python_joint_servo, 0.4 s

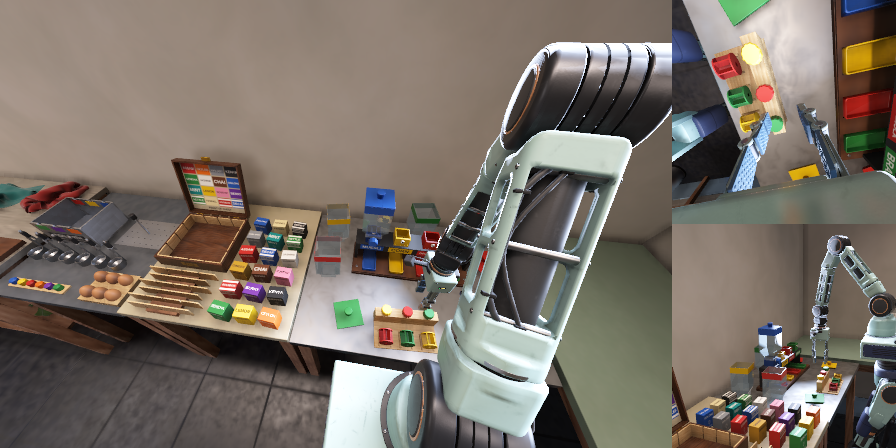R joints 9 33 -5 134 13 13 -120, 357 -80 138, -1 0 -100, 100 7 -1, 48. Torso joints 436. Base. Camera 2 149 832, 67 10 -74, 15 -99 0
arm.servo_j([0.155, 0.584, -0.095, 2.339, 0.229, 0.229, -2.094])
arm.gripper.move(0.048)
torso.move(0.436)
base.move(0.000, 0.000, 0.000)

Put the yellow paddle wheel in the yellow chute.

arm.servo_j([0.155, 0.586, -0.095, 2.337, 0.230, 0.229, -2.093])
base.move(-0.077, -0.036, 0.005)
